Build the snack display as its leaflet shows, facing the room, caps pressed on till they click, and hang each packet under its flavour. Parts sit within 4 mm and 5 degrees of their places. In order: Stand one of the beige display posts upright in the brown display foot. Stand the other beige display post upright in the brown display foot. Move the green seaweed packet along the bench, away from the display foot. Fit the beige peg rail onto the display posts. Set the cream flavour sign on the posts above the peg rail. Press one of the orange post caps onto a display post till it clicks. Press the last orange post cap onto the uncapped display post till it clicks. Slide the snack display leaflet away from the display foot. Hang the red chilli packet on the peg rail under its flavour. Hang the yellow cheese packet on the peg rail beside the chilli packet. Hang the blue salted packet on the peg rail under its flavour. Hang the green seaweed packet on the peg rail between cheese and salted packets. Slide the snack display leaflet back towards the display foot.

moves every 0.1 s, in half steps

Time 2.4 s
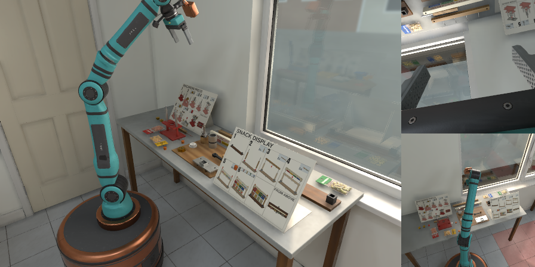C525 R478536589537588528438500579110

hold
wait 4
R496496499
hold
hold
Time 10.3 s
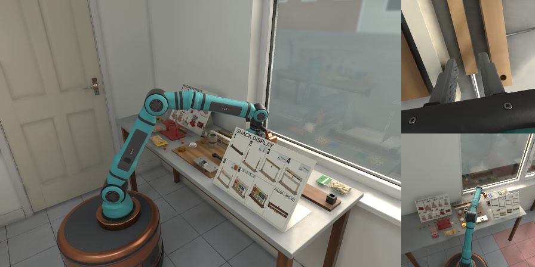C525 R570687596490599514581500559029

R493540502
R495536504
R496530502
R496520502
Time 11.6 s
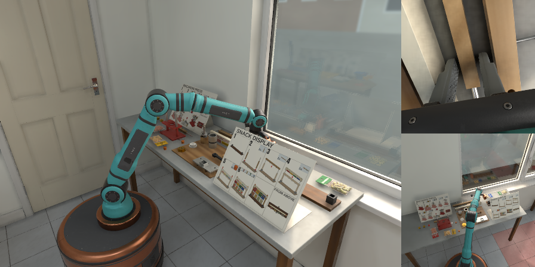C525 R569695596490598514581500559029

R499496502500500500471
hold
hold
hold
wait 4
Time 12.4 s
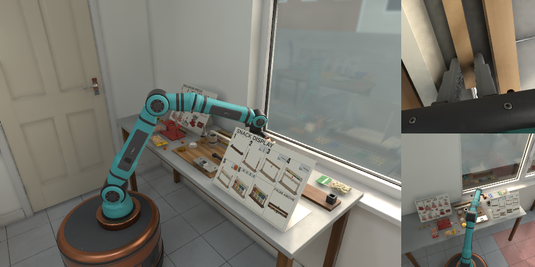C525 R569694596490598514581500559017

R497484500498500499500
R498458499494502498500
R502426494485504494500
R511396485473506490500
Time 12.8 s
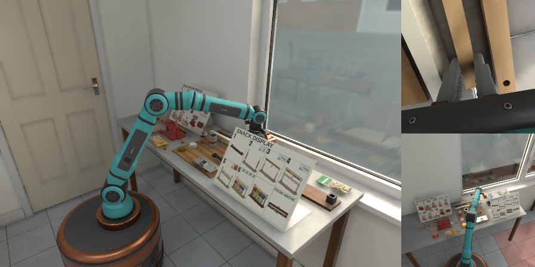C525 R570688596491599510581501558017

R515380476464508484500
R519376469459510478500
R519382465457512475500
R519390460457512474500
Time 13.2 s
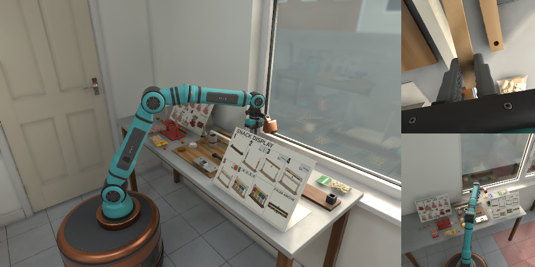C525 R573669591502599488585504553017

R521402456458510473500
R519410453458510472500
R517418452457508470500
R513424448458508469500
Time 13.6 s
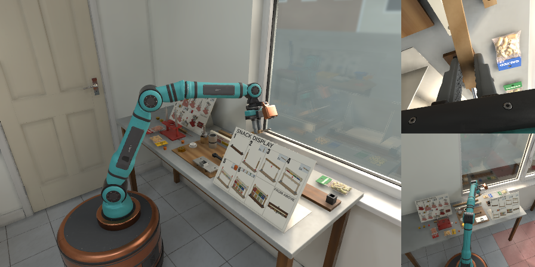C525 R576656583516593466588503547017

R512430445457508470500
R512438443457508470500
R510446442457506471500
R508452439456504471500
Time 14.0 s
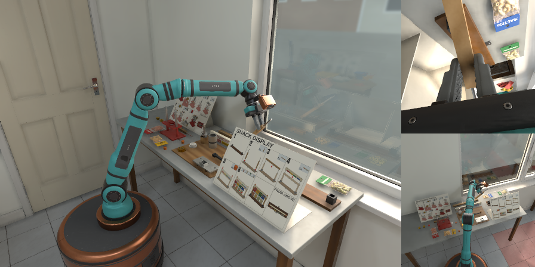C525 R578646574528579445590499544017

R507456436456502472500
R507464435455500474500
R507472435455498474500
R505480434454494476500
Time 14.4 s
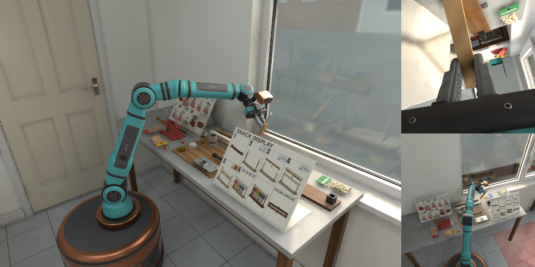C525 R580641564538559428590496544017

R506490434455490478500
R506498434454486480500
R508508437456482480500
R510518444459478480500
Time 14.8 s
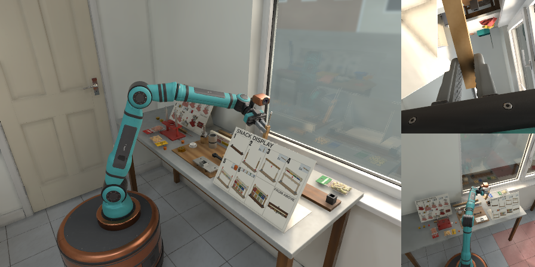C525 R581641554549535420586498551017

R509522457464478482500
R506526471472480485500
R504522486481486489500
hold
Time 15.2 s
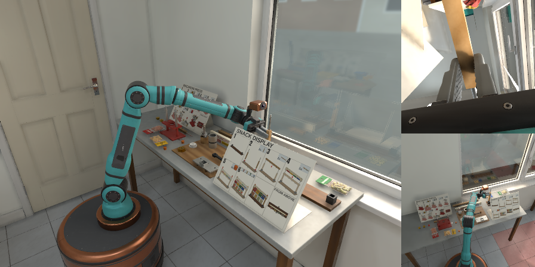C525 R583645549559518421580500560017

hold
R498500499500498500500
hold
hold
